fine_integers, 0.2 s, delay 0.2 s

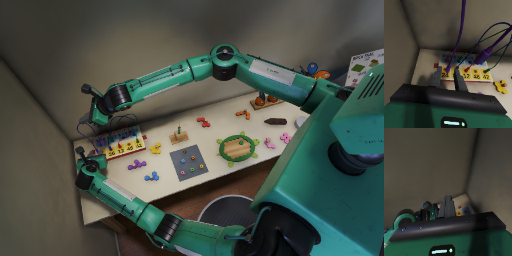R 796 228 374, 57 55 -61, 69 -72 0, 0. L 793 257 140, 63 -49 -60, -61 -79 1, 30. Base. Camera 217 380 1108, 28 -45 -85, -79 -61 6
79624,22830,37372,-23745,-9567,-11691,0,79322,25725,13990,24433,-8228,12085,3034,0,0,0

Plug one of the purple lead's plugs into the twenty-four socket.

79585,22865,37401,-23740,-9574,-11695,0,80911,24351,12520,24444,-8200,12011,3034,-7,-17,-3
